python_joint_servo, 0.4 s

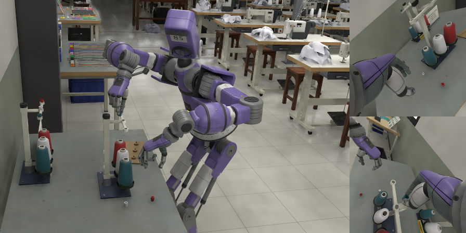R joints 135 9 -88 92 80 -70 53, 496 144 359, 0 0 -100, 82 58 0, 3, tips 15 34 124, 16 59 125, 7 45 63, -10 42 56. L joints 131 87 -107 101 107 -54 -28, 470 390 222, 0 0 -100, -81 59 0, 41, tips 15 -19 124, 24 -75 125, 6 -75 125, -10 -41 66. Torso joints 425. Base. Camera 1189 1596 985, -52 -77 -37, -84 53 6
right.servo_j([2.350, 0.150, -1.540, 1.602, 1.389, -1.224, 0.922])
right.gripper.move(0.003)
right.move_thumb(0.015, 0.034, 0.124)
right.move_index(0.016, 0.059, 0.125)
right.move_middle(0.007, 0.045, 0.063)
right.move_ring(-0.010, 0.042, 0.056)
left.servo_j([2.290, 1.526, -1.872, 1.764, 1.869, -0.941, -0.496])
left.gripper.move(0.041)
left.move_thumb(0.015, -0.019, 0.124)
left.move_index(0.024, -0.075, 0.125)
left.move_middle(0.006, -0.075, 0.125)
left.move_ring(-0.010, -0.041, 0.066)
torso.move(0.425)
base.move(0.000, 0.000, 0.000)

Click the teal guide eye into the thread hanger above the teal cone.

right.servo_j([2.298, -0.035, -1.549, 1.321, 1.413, -1.143, 0.727])
right.gripper.move(0.000)
right.move_thumb(0.017, 0.048, 0.120)
right.move_index(0.018, 0.045, 0.120)
right.move_ring(-0.010, 0.042, 0.057)
left.servo_j([2.285, 1.524, -1.876, 1.762, 1.870, -0.934, -0.499])
torso.move(0.427)
